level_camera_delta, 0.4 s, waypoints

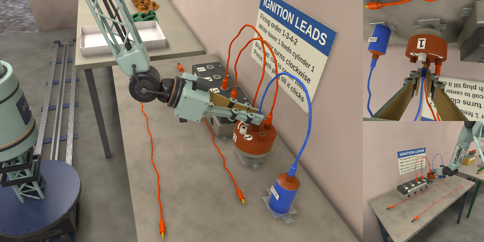R 220 534 665, 94 33 -1, 1 0 100, 14. Camera 712, 0 64 77, 100 0 0

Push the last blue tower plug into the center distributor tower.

R500506500500500500486
